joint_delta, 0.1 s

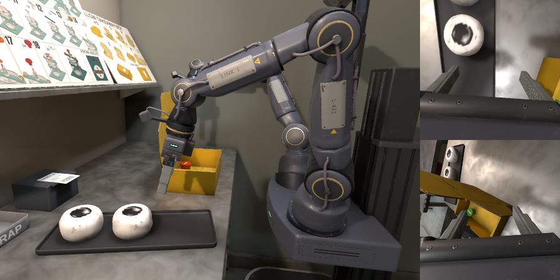R joints 19 25 21 67 13 82 -27, 537 -199 240, 13 66 -74, 46 -70 -55, 80. L joints -17 13 -16 102 -23 53 20, 472 258 113, 25 3 -97, 14 -99 0, 110. Torso joints 354. Base. Camera 290 839 365, 12 -96 -24, -99 -13 3

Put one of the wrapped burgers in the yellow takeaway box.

L558562470411528497500500 B500500500
